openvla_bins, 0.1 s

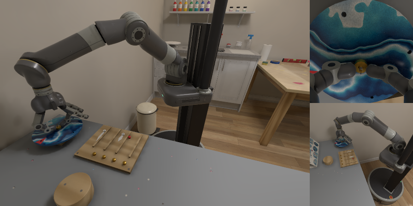R -441 110 653, -2 86 50, 61 -39 69, 15, tips 0 -21 157, 30 126 155, 0 17 159, -30 118 163. Base. Camera 486, 1 -86 -50

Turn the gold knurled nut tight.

128 128 128 128 128 128 0 128 124 131 128 128 128 128 134 132 128 126 130 128 128 128
